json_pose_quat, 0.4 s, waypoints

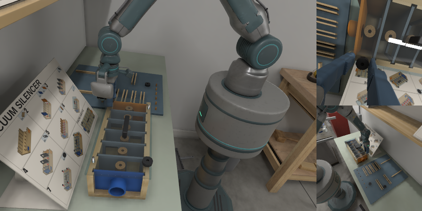R 561 175 129, 1 0 -100, -7 100 -1, 38. Base. Camera 353 820 621, 2 -81 -58, -98 -12 14
{"arm": {"position": [0.561, 0.175, 0.129], "rotation": [0.004, -0.035, 0.999, -0.003], "gripper": 0.038}, "base": [0.000, 0.000, 0.000]}

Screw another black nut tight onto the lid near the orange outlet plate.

{"arm": {"position": [0.547, 0.165, 0.128], "rotation": [0.001, -0.502, 0.865, -0.002]}}
